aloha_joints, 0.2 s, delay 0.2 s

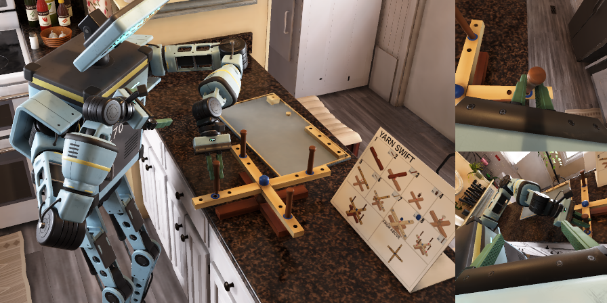R joints 74 50 -16 138 -69 71 34, 281 -115 410, 18 90 -40, 86 -35 -39, 110. L joints 107 27 -100 116 -121 46 50, 442 -50 172, 41 -59 -70, -82 -57 -1, 17. Torso joints 508. Base. Camera 982 -1272 1209, -31 75 -58, 92 39 1
[1.868, 0.466, -1.748, 2.033, -2.114, 0.801, 0.865, 0.15, 1.290, 0.873, -0.286, 2.406, -1.201, 1.243, 0.598, 1.00, 0.508, 0.000, 0.000, 0.000]

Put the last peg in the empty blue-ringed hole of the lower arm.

[1.846, 0.455, -1.749, 2.038, -2.151, 0.808, 0.888, 0.00, 1.290, 0.873, -0.285, 2.406, -1.201, 1.243, 0.598, 1.00, 0.508, 0.000, 0.000, 0.000]
